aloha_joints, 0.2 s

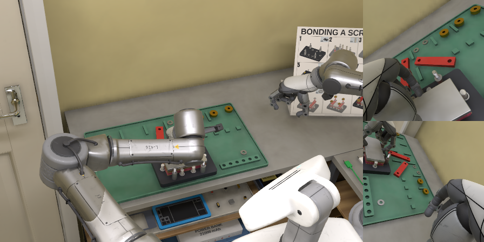R joints 93 89 -90 116 106 -43 -2, 612 -326 997, 0 0 -100, 71 71 0, 35, tips 14 15 125, 16 86 127, 7 47 80, -11 43 71. L joints 87 42 -85 118 59 -78 103, 607 4 900, -14 -7 -99, -99 -4 15, 31, tips 14 -17 126, 18 -81 126, 7 -48 68, -11 -46 60. Torso joints 627. Base. Camera -352 408 2049, 67 -27 -69, -33 -94 5
[1.523, 0.736, -1.486, 2.057, 1.030, -1.367, 1.799, 0.30, 0.014, -0.017, 0.126, 0.018, -0.081, 0.126, 0.007, -0.048, 0.068, -0.011, -0.046, 0.060, 1.627, 1.560, -1.563, 2.033, 1.847, -0.758, -0.031, 0.34, 0.014, 0.015, 0.125, 0.016, 0.086, 0.127, 0.007, 0.047, 0.080, -0.011, 0.043, 0.071, 0.627, 0.000, 0.000, 0.000]

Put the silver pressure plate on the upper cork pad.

[1.520, 0.735, -1.487, 2.057, 1.026, -1.367, 1.800, 0.16, 0.016, -0.046, 0.117, 0.020, -0.058, 0.119, 0.007, -0.048, 0.068, -0.011, -0.046, 0.060, 1.627, 1.561, -1.563, 2.033, 1.847, -0.758, -0.031, 0.34, 0.014, 0.016, 0.126, 0.016, 0.086, 0.127, 0.007, 0.047, 0.080, -0.011, 0.043, 0.071, 0.627, 0.000, 0.000, 0.000]
